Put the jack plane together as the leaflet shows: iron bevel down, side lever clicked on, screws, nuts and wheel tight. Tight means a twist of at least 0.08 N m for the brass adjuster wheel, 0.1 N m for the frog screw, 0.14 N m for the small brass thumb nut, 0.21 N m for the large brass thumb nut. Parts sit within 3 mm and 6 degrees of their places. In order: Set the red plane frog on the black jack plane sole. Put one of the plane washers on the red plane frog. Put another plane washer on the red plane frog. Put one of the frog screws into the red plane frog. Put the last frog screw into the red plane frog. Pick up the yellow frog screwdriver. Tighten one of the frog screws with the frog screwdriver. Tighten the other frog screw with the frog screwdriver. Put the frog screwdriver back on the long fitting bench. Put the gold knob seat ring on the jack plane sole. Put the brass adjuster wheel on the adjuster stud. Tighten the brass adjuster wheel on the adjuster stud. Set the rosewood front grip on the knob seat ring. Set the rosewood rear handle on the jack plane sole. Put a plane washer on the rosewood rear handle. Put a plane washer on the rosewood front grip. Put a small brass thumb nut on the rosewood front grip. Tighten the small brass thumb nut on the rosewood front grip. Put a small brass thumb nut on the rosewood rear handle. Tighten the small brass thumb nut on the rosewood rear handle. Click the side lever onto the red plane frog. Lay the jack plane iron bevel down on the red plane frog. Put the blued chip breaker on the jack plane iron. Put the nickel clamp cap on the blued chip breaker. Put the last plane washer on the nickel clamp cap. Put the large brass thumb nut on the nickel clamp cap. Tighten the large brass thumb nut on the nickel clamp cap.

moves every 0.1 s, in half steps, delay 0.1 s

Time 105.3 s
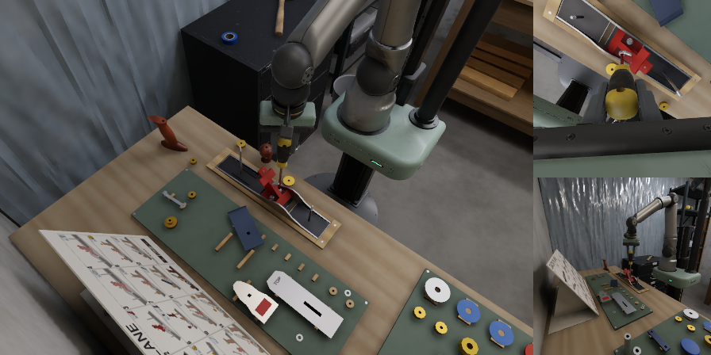C554 R516655382499600500401499510031e573555439

R498500500498606500500
R500500500498606500500
R500500500498606502500
R500500498498606502500
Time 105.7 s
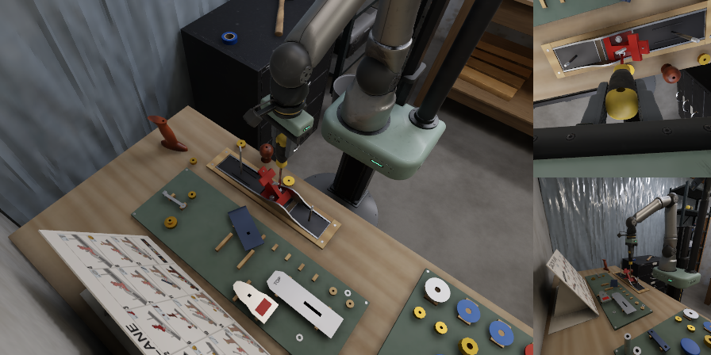C554 R516655382500600500440500580031e573555439

R500500498498604500500
R498500500498604500500
R498500500498606502500
R500500500498606502500
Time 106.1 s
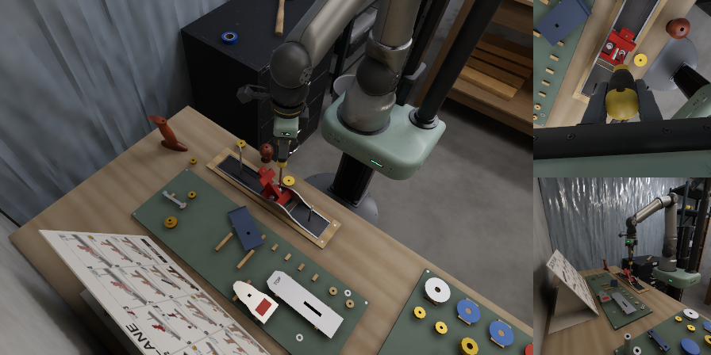C554 R516655382500600500517500599031e573555439

R500500500498596502500
R498494500500554502500
R498490498500504502500
R500492500500452502500
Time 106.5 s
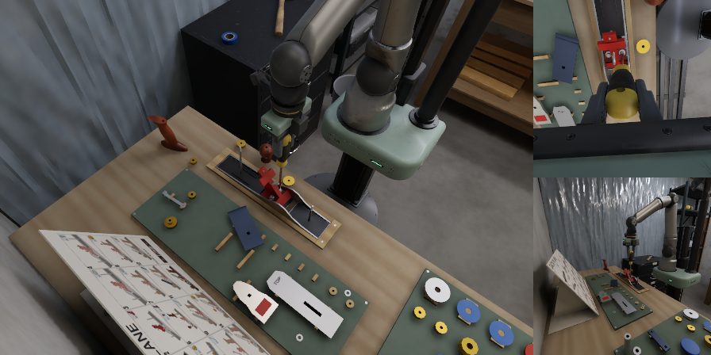C554 R515654382500600500565500576031e573555439

R502498500500412500500
R500500500500398500500
R498500500502396500500
R500500500502396500500
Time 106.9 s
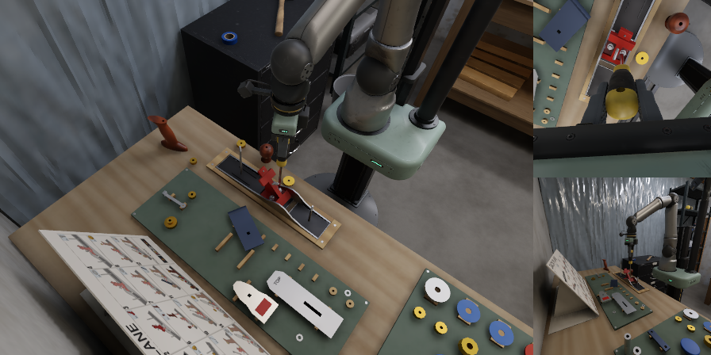C554 R516653382500600499505501600031e574555440

R500502500500398500500
R500500500500398500500
R500500500500396500500
R500500498500396500500
